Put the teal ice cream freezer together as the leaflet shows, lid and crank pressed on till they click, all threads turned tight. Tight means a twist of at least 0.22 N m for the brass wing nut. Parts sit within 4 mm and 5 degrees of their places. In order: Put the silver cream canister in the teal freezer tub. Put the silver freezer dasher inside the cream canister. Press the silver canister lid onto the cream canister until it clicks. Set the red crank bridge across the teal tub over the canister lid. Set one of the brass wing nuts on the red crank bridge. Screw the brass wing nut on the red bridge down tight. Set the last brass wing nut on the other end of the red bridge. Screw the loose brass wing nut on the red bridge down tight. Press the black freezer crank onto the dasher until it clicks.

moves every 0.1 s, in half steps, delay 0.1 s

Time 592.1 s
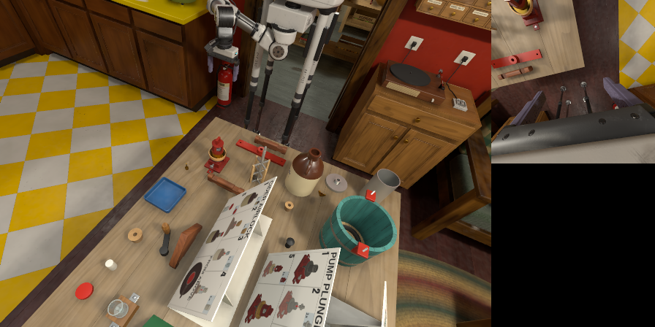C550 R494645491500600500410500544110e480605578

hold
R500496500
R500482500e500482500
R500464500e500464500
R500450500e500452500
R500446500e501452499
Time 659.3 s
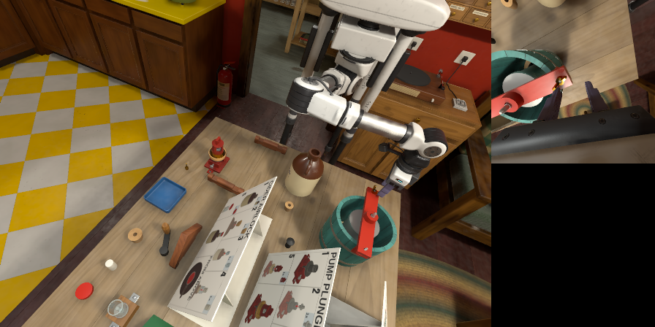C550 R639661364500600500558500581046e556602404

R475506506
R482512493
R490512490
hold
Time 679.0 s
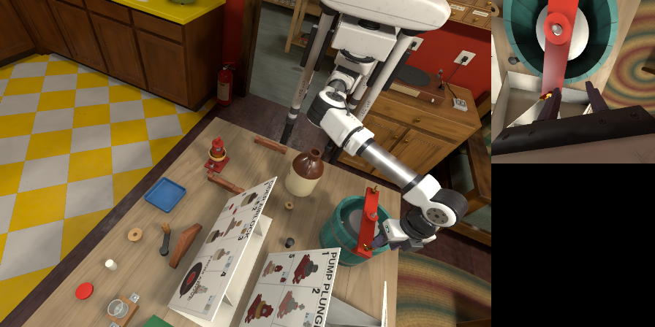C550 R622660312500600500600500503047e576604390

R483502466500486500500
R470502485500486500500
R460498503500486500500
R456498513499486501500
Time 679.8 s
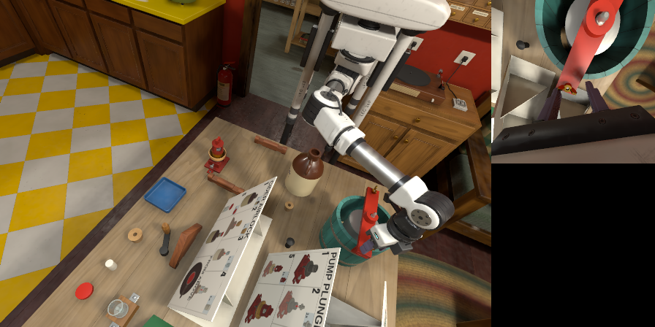C550 R613661315500600500597500522047e569604394

R509500542500486500500e472506517
R524500527501486499500e493502504
R537500511501486499500
R542500500500486500500
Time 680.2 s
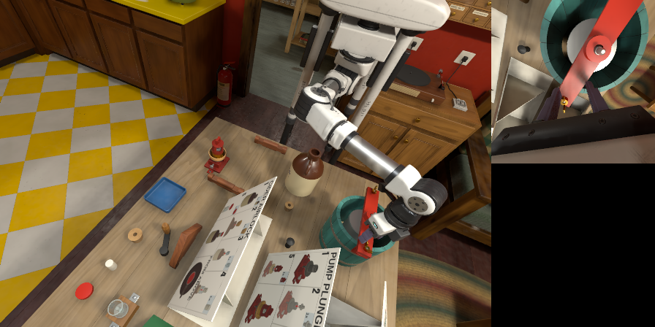C550 R617661321500600500595500532047e565604396

R532500487500486500500
R520500474500486500500
R512502462500486500500
R511502455500486500500
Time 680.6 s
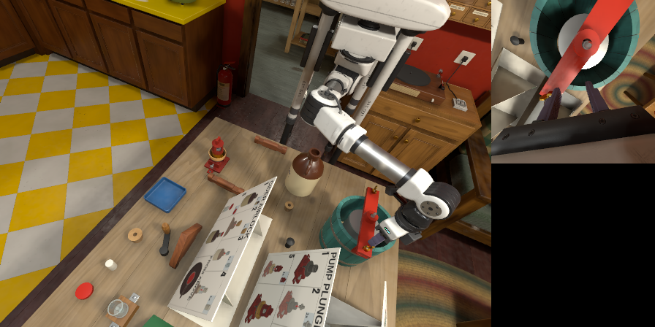C550 R621660317500600500591500541047e571605392

R497502460500486500500
R477500475500486500500
R460500489500486500500
R455500498500486500500
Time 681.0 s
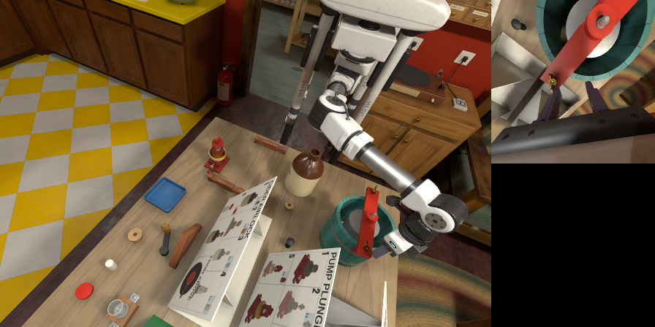C550 R618661311500600501586500551046e575606390

R461500512499488501500
R472500526499486501500
R476500541500486500500
R478500548501486499500
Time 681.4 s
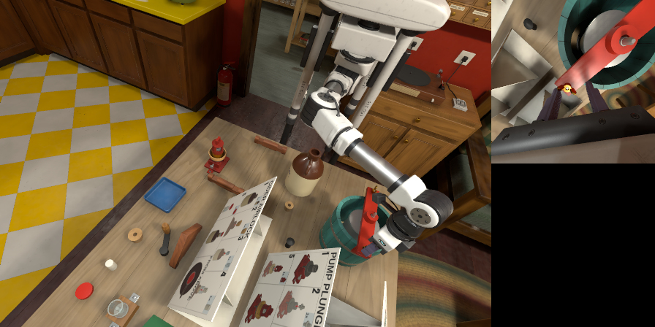C550 R612661315500600500581500558047e568606394

R491500544500488500500
R512498534500486500500
R533498524500486500500
R540498517501486499500
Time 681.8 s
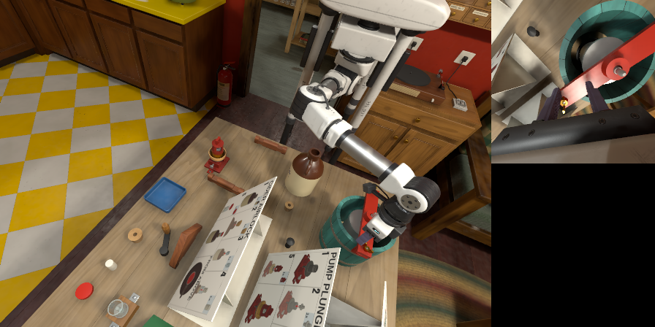C550 R613661323500600500576501565047e562605398

R537500500501486499500
R525502483500486500500
R525502469500486500500
R527502462500486500500
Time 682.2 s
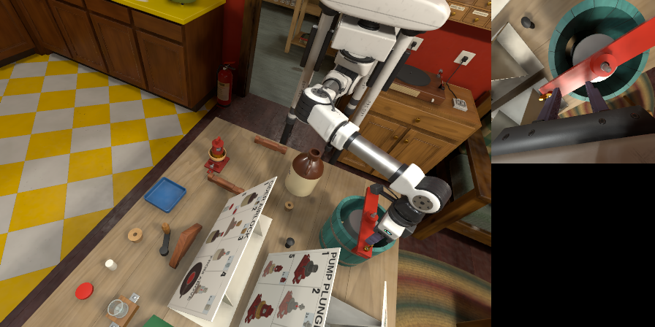C550 R619661320500600500569500572047e567605394

R514502463500486500500
R490500468500486500500
R469500475500486500500
R460500481499486499500
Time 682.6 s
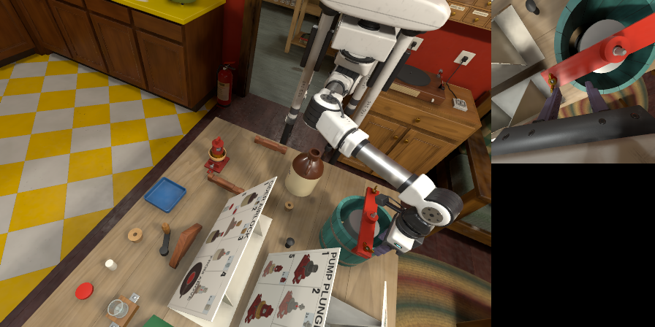C550 R619661314500600500561500579046e572606391

R460502498500486500500
R466502512500486500491
R473506507
R480512495
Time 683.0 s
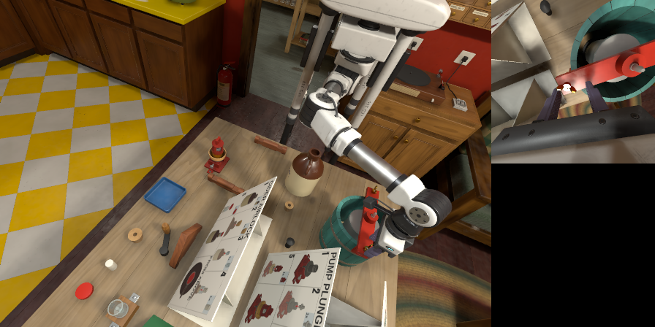C550 R612661314500600500554500584047e568607393

R490512490
hold
hold
hold
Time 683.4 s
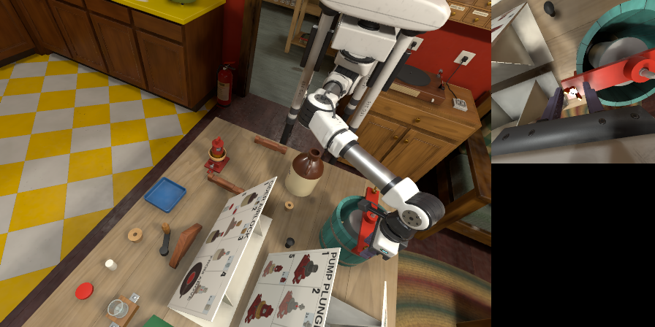C550 R611663313500600500554500584038e569608393

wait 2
R501500499500500500462
hold
R500500500
hold
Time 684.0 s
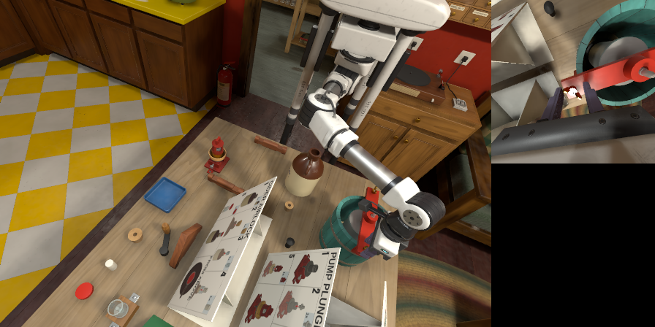C550 R611663313500600500554500584038e569608393

hold
hold
hold
hold
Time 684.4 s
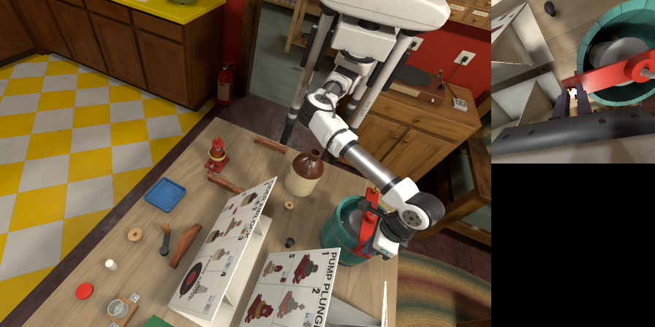C550 R611663313500600500554500584013e569608393

R501500501500522500500
R501500501500564500500
R501500501500596500500
R503500500500610500500
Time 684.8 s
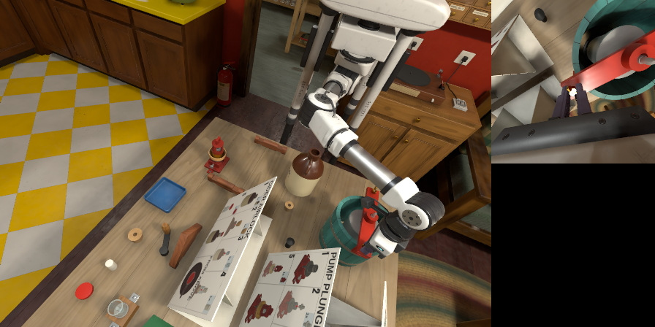C550 R611663313500600500581500559013e569607393

R503500500500610500500
R500500500500610500500
R500500500501610501500
R500500500501612501500
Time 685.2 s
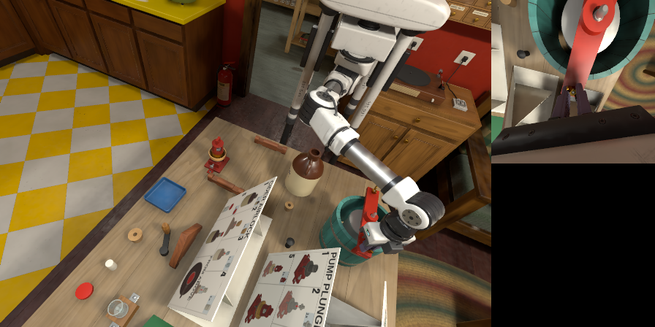C550 R611663313500600500599500486013e569605393

R500500500501612501500
R500500500499612501500
R497500500499590501500
R497500500501550501500
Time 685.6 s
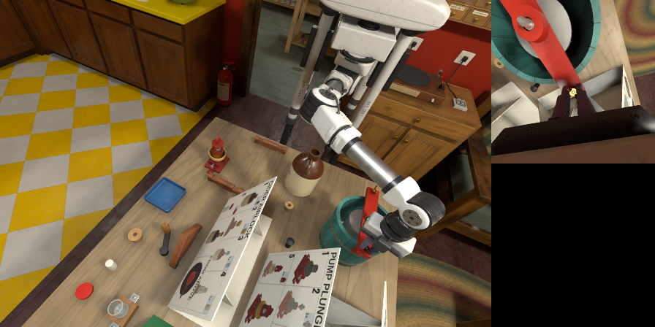C550 R611663313501600499566499425013e569603394

hold
R499500501501508501500
hold
hold
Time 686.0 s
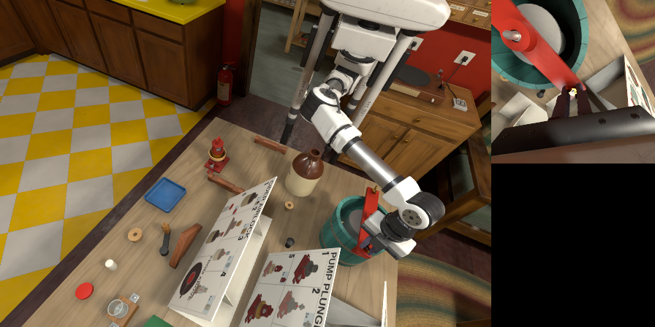C550 R611663313501600500561499421013e569603394

R499500501501504501519
hold
hold
hold
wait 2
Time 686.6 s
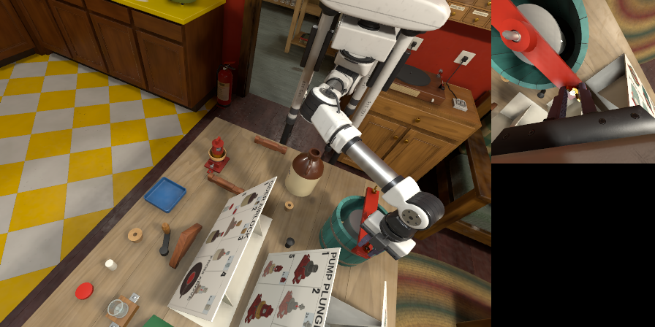C550 R611663313500600500560500420032e569603394

R500496500
R499476499500498500500
R496456499500488500504
R489450500500458500500
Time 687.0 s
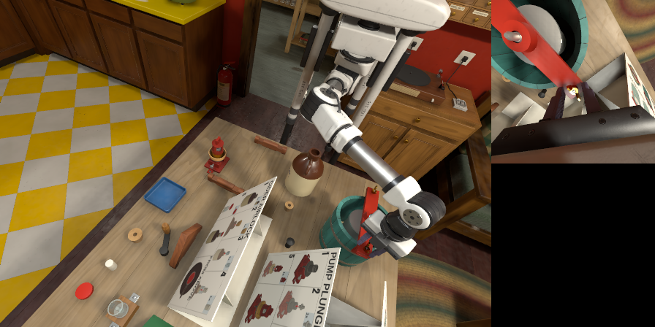C550 R610658313500600500562500422032e570601394

R482460502500426500508
R475466500500408500500
R473468499500402500512
R473468499500400500500
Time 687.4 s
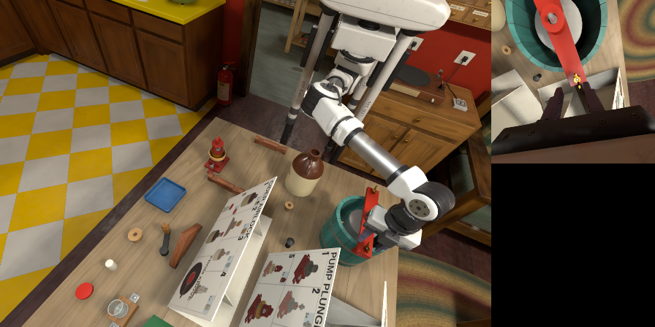C550 R607652313500600500592500460044e568599395

R473468499500400500504
R473470499500400500500
R473470499500400500504
R475470500500400500500
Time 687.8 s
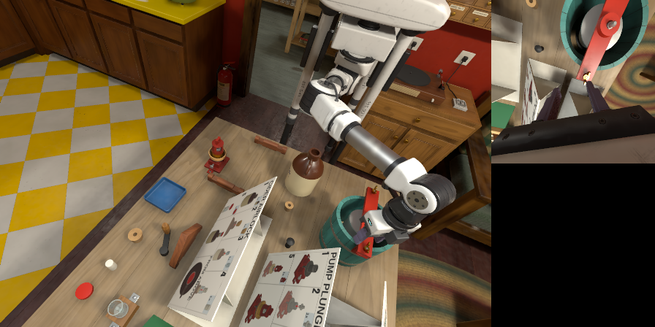C550 R601645313500600500596500529052e567598396

R477470500500404500500
R480476500500422500500
R484484499500444500500
R492492500500468500500
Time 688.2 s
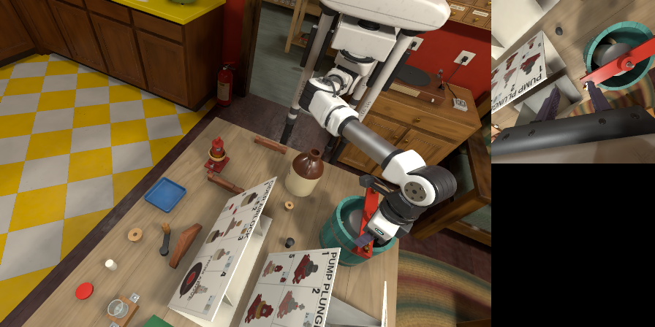C550 R597640313500600500563500578052e566597397

R497496500500488500503
hold
hold
hold
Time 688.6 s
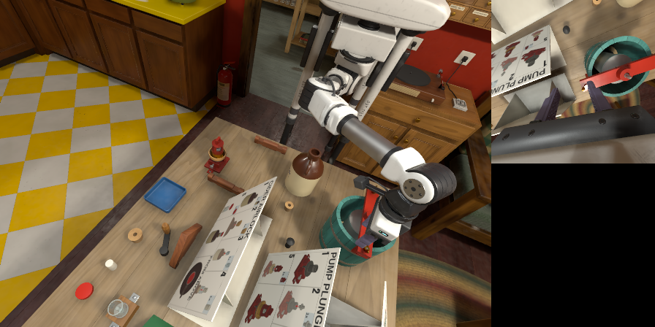C550 R596639313500600500555500583055e566597397

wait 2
B500499498
B500496492
B501491483
B501486473
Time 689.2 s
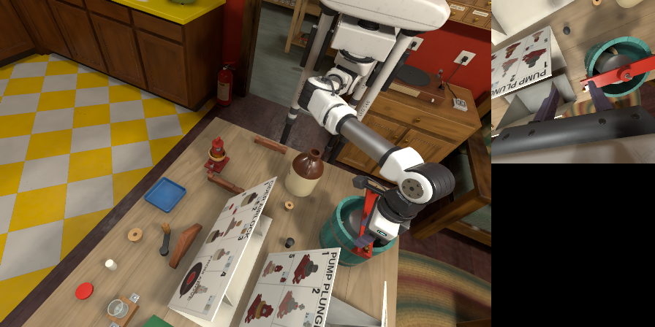C550 R591639314500600500557500582055e562597399

B502481464
B502477456
B502472448
B501468441
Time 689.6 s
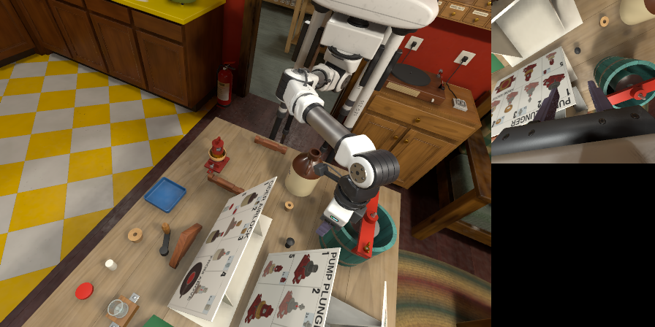C550 R563639322500600500565500576055e540597411

B501465434
B502463428
B502460423
B502458420
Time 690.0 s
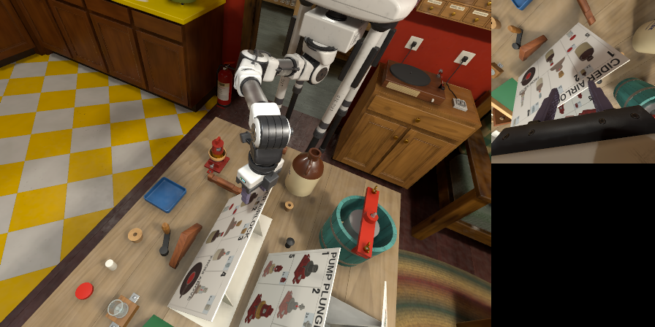C550 R512639344500600500578500562055e505597438

B501456417
B501455415
B501455414
B501455415
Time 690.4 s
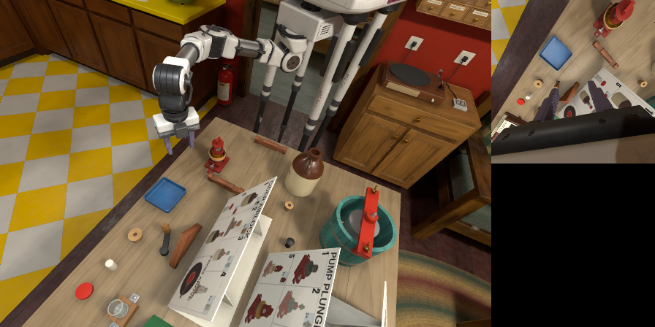C550 R457639385500600500591500542055e471597478

B502456416
B502457419
B502459422
B501461427
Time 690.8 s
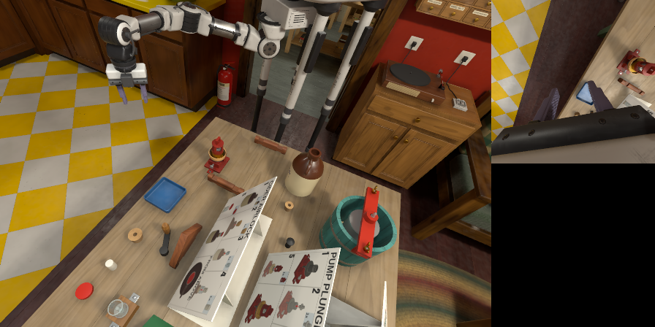C550 R413639437500600500598500520055e449597524

B501465432
B501468439
B502472446
B502476454
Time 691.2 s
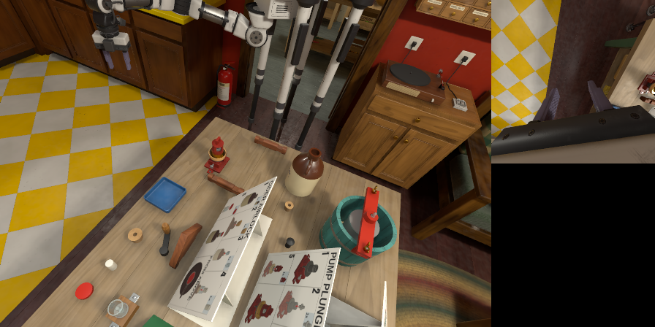C550 R387639485500600499600500502055e439597561

B502480462
B501484471
B501489480
B501495489
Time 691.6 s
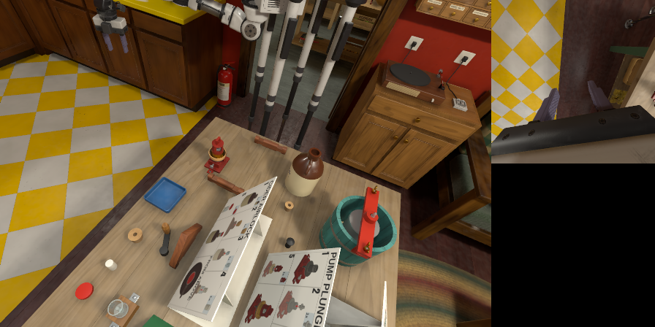C550 R377639513500600499600500492055e437597581

B501498498
B504497507
B508494514
B513490520
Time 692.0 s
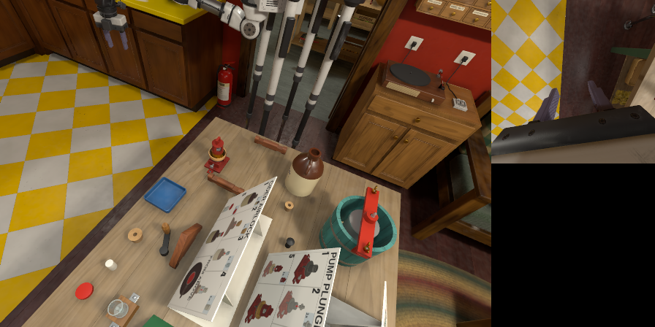C550 R376639514500600500600500492055e435597580

B517486526
B521483533
B525480540
B529477546
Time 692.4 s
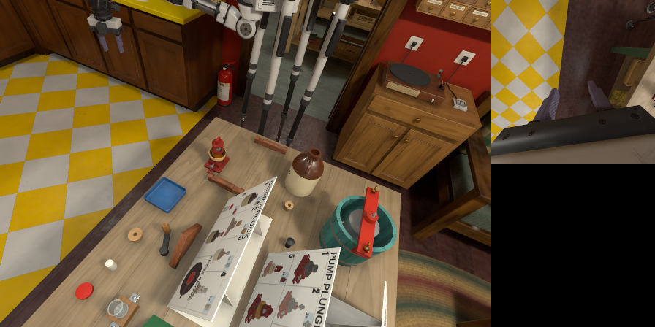C550 R374639501500600500600500501055e427597573

B533474551
B537472556
B540470562
B544468567
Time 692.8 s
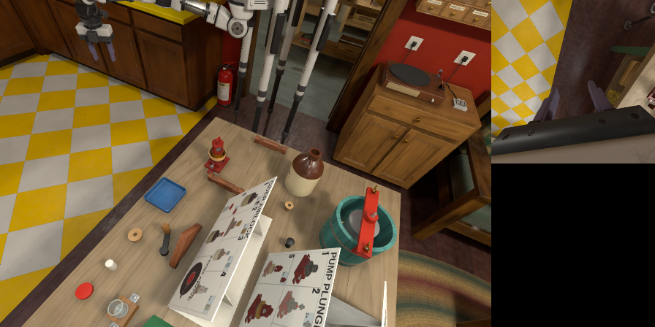C550 R372639481500600500599500514055e413597557

B547466571
B549464575
B551463579
B553462582
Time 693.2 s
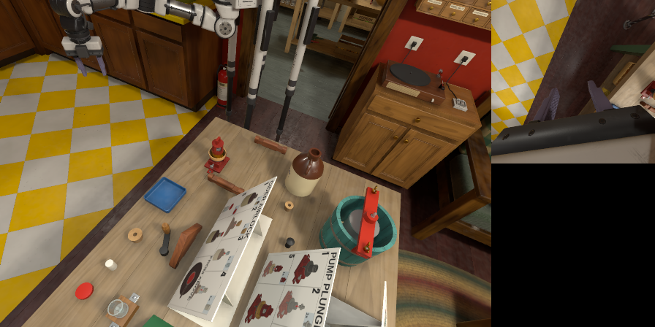C550 R375639451500600500594500534055e400597533

B555461584
B557459586
B558459587
B558458588
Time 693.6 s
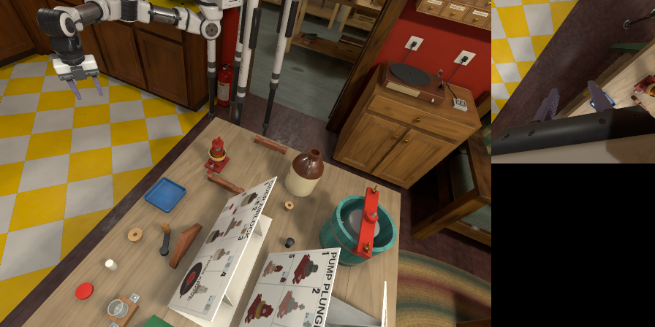C550 R387639417500600500583500555055e391597502

B558459589
B559458589
B558459588
B557459587
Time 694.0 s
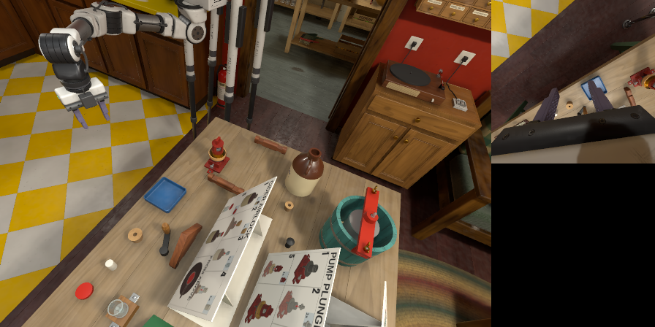C550 R407639386500600500567500574055e390597470

B556460586
B555461583
B553462580
B550464577
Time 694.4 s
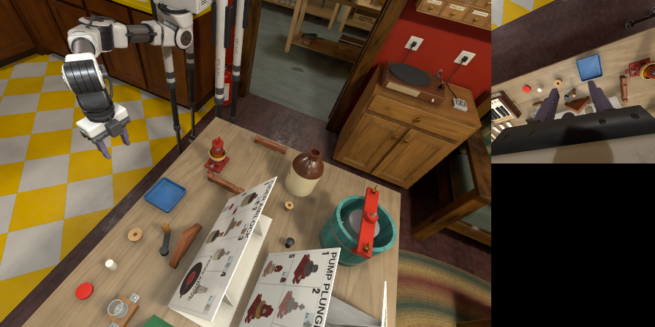C550 R433639362500600500547500588055e396597439

B548465574
B545467569
B542468565
B538471560
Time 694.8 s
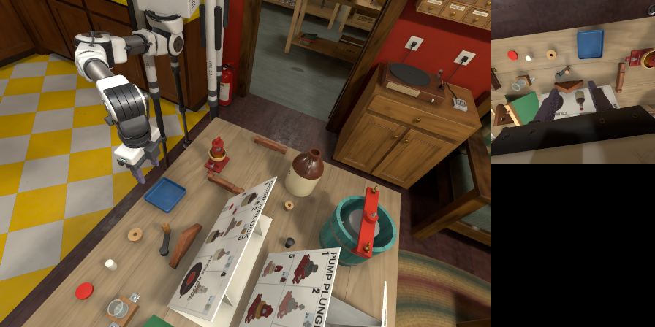C550 R459639346500600500529500596055e407597415

B535473555
B531476548
B528479543
B524482537
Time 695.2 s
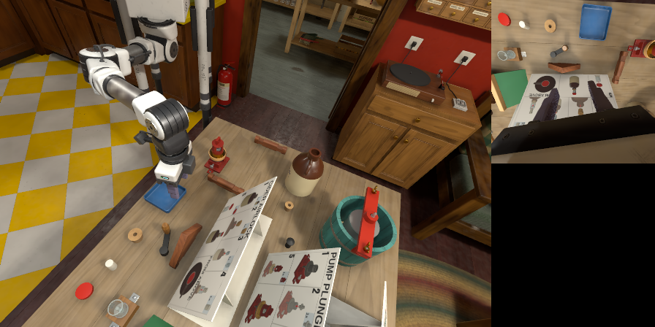C550 R480639338500600500514500599055e418597400

B519485531
B514488523
B510491517
B507494510
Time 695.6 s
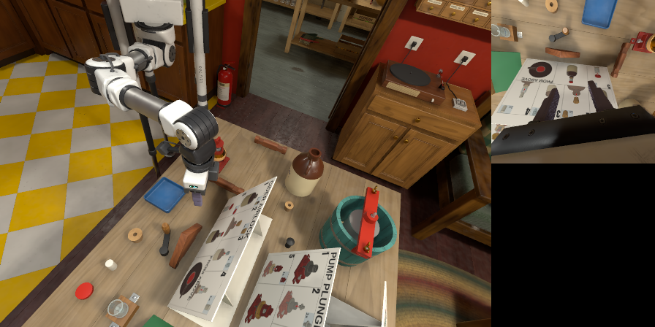C550 R492639336500600500506500600055e424597393

hold
hold
hold
hold
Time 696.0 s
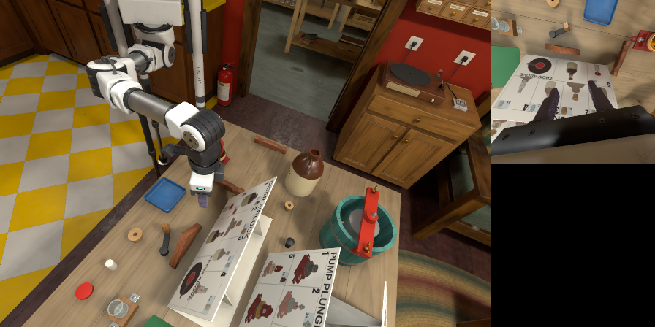C550 R494639335500600500505500600055e425597392

hold
R483522492
R466544486
R446568478
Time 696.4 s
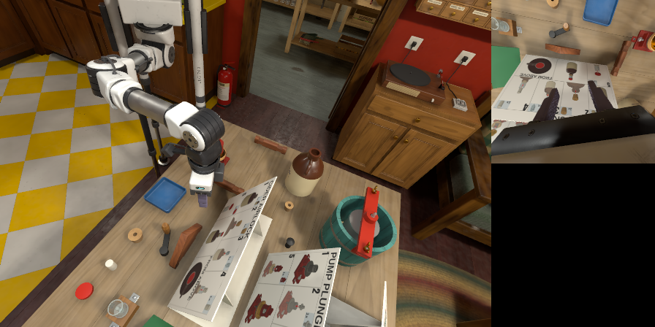C550 R490643334500600500505500600055e422599392

R439578474500502500500
R433584471
R433584471
R433584471
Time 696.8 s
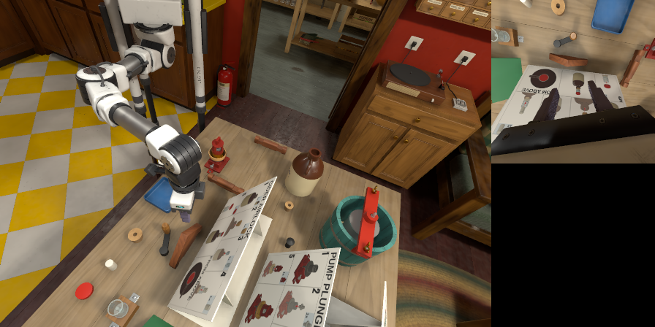C550 R479657329500600500506500600055e413607391

R433586471
R433586471500502500500
R435584472
R445586476
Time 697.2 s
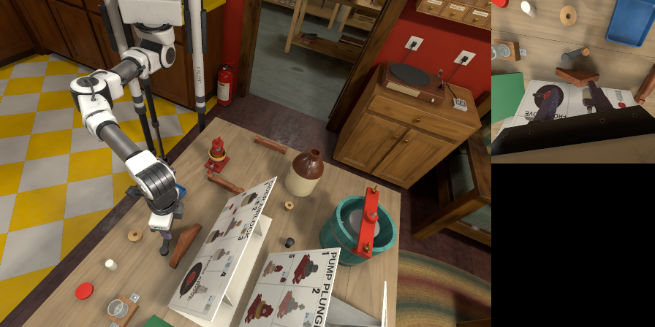C550 R465675323500600500506500600055e406616392

R456584482
R474574489
R489556494
R500534500
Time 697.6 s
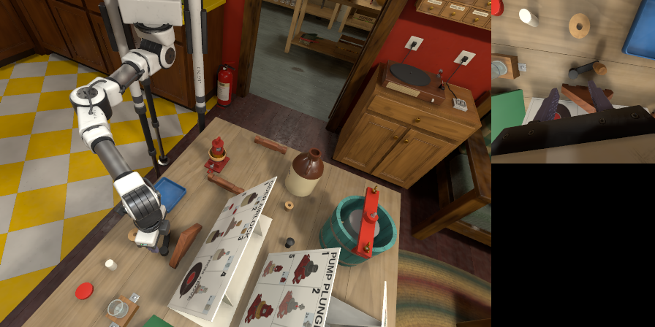C550 R458691320500600500507500600055e404624393

R503516500
R500508500
hold
hold
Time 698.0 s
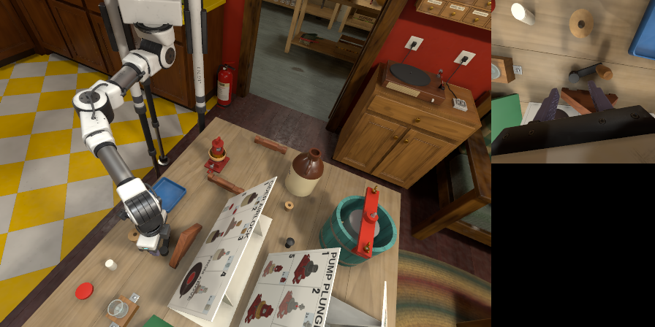C550 R458694320500600500507500600055e405625393

hold
hold
R501524501500500500494
R503550500500500500489
R503568500
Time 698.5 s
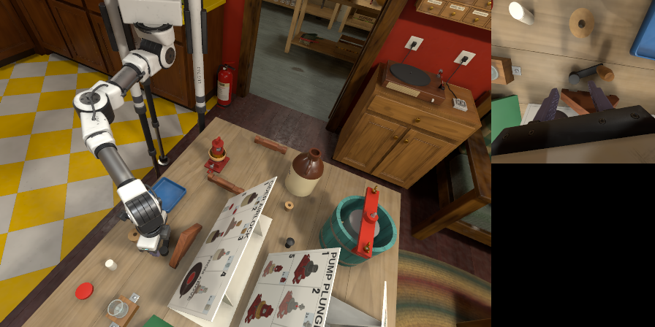C550 R458701320500600500507500600055e405627393

R503566500500500500485
R501562501
R501552501
R501534499
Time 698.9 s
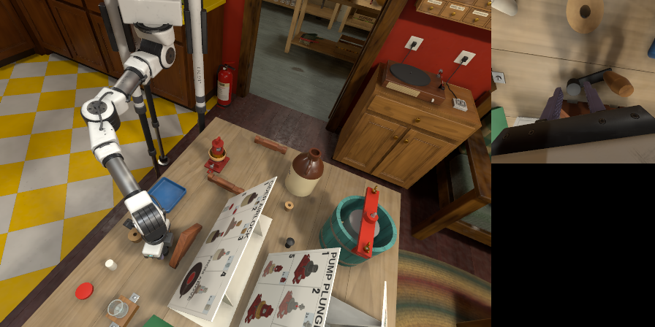C550 R458711320500600500507500600040e408633393

R501516499
hold
hold
R500504500500500500460
hold
